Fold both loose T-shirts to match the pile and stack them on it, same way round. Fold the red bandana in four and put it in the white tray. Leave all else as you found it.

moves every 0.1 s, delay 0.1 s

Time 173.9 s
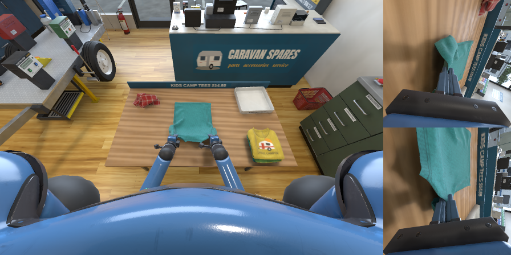C560 R531697349490561578493421561006e559648227 L473697349511562578509421561003e437648230 E500560

R500518461 L500518461
R500514466 L500514465
R500510472 L500510471
R500507478 L500507479
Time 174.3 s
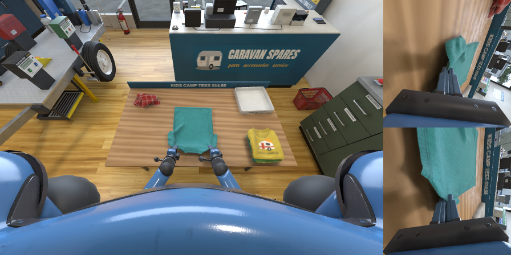C560 R531705333490561578492421561006e566644217 L473705333511562578509421561003e429645221 E500560

R500504485 L500504485
R500501492 L500502492
hold
R500500500
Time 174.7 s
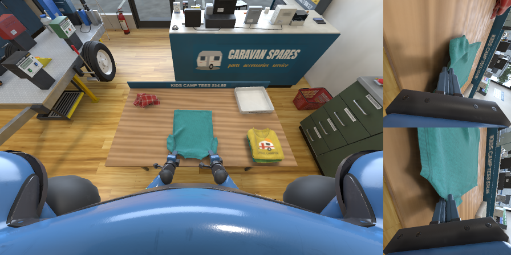C560 R531707325490561578492421561006e571642213 L473707326511562578509421561003e424643218 E500560

hold
hold
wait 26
R500504500 L501504499
R501509500499499500500 L501509499
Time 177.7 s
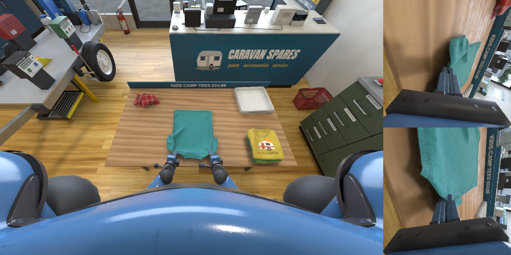C560 R531707325490561578492421561006e571642213 L473707326511562578509421561003e424643218 E500560

R501510500 L501511500
R501509499 L501510500
R500506499
L501501500
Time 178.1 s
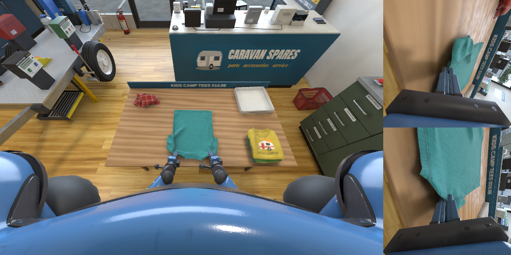C560 R531711325489562578492422561006e570642214 L473711325511562578509421561003e424643220 E500560

hold
R500499500
hold
R500500500500500499503 L500500500500500500506
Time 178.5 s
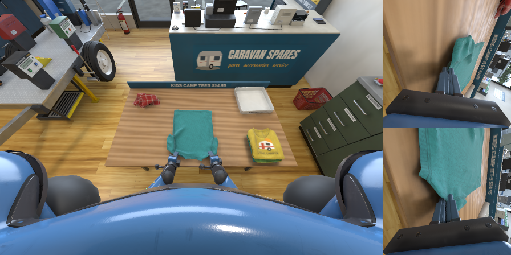C560 R531712325489562578492422561006e570642214 L473712325511562578509421561003e424643220 E500560

R500499501 L500499501
R500497502500500500508 L500497502500500500512
R500497502 L500497502
R500497502500500500516 L500497502500500500514
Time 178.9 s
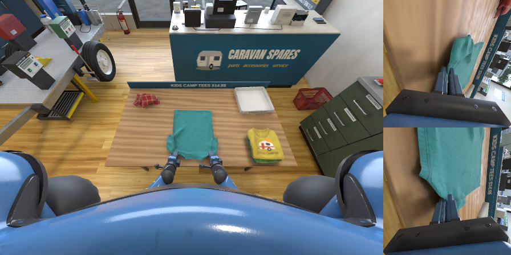C560 R531711326489562578492422561011e570642214 L473711326511562578509421561014e424643220 E500560

R500497502 L501497503
R500497502 L501497502
L500498501
hold
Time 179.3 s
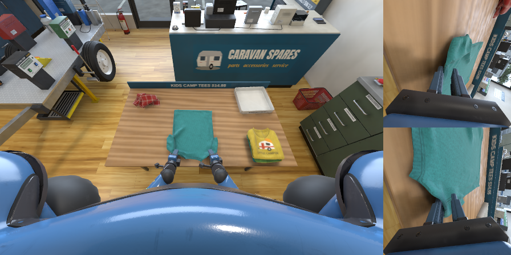C560 R531710327489562578491422561022e569642214 L474710327511562578509421561022e425644220 E500560

R500499499 L499499498
R501498497 L499498496
R501498494 L499498494
R502498492 L498497493
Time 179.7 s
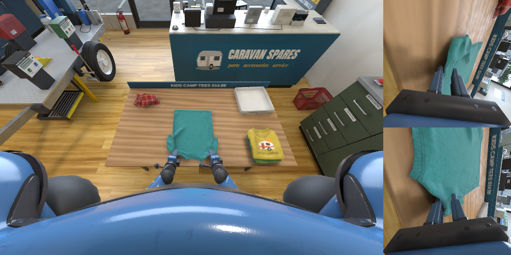C560 R531710326489562578491422561022e570642214 L473709326511562578509421561022e424643220 E500560

R502497491 L497497492
R503496490 L497497490
R503496489 L498496489
R503496490 L498496489
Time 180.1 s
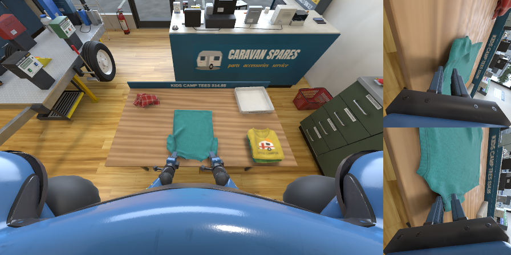C560 R533708321489562578491422561022e572640211 L472708322511562578509421561022e421642218 E500560

R502498494 L498498493
hold
R500500500
hold
